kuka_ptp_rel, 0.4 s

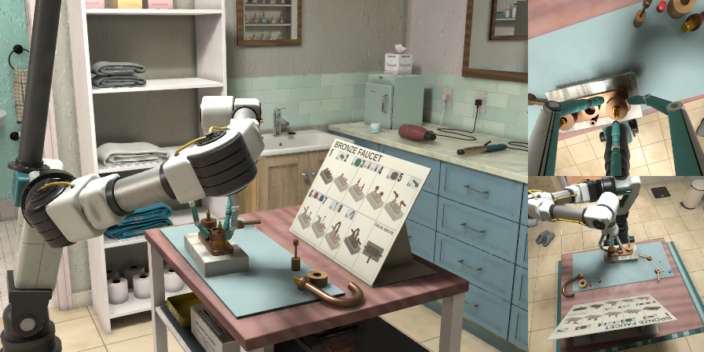R joints 131 47 -99 112 -67 94 22, 441 -129 98, 0 0 -100, -73 -69 0, 49, tips 0 -31 199, 27 15 199, -27 15 200. Torso joints 189. Base. Camera -34 -1403 581, 41 88 -25, 91 -42 -1

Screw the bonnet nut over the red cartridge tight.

PTP_REL {A1 -4.45, A2 -0.19, A3 5.05, A4 -0.29, A5 -1.67, A6 2.96, A7 -43.57}
SET_torso({t1 1.4})
